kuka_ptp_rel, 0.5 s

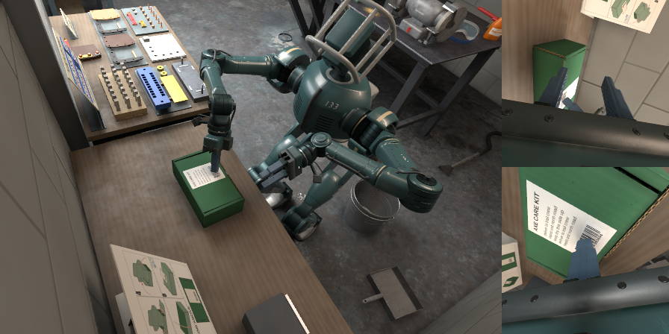R joints 99 23 -84 85 -89 78 -56, 545 -19 866, 27 29 -92, -82 -43 -38, 0. L joints 117 49 -110 142 -153 76 9, 472 130 915, 94 -14 -31, 31 -4 95, 50. Torso joints 176. Base. Camera 939 475 1647, -48 -42 -77, -76 64 13

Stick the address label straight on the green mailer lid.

R: PTP_REL {A1 2.58, A2 -0.27, A3 1.69, A4 -1.40, A5 2.16, A6 2.80, A7 -0.60}
R: GRIP(13.0)
L: PTP_REL {A1 0.09, A2 -0.01, A3 0.06, A4 0.10, A5 0.08, A6 0.11, A7 0.01}
